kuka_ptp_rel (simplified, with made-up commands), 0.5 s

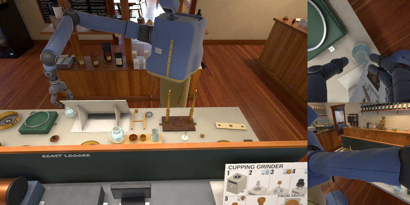R joints 116 50 -130 90 -70 16 -47, 813 -484 932, 0 1 -100, -100 9 0, 51, tips 0 -37 177, 15 36 178, -15 36 178. Torso joints 668. Base. Camera 1295 569 1763, -65 -38 -65, -51 86 1

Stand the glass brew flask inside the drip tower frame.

PTP_REL {A1 0.62, A2 0.45, A3 -0.45, A4 1.50, A5 0.28, A6 -0.39, A7 -5.61}
GRIP(51.6)
